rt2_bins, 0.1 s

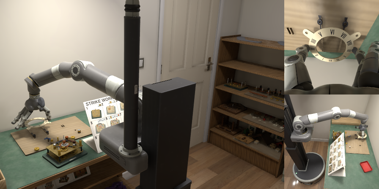R 831 216 84, 18 0 -98, 1 100 0, 137, tips 0 -83 177, 30 121 160, 0 78 179, -30 123 159. Base. Camera -746 699 842, 71 -61 -35, -65 -76 3

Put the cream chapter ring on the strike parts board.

0 128 128 123 128 127 128 50 128 128 128 128 128 128 128 128 128 128 128 128 128 128 128
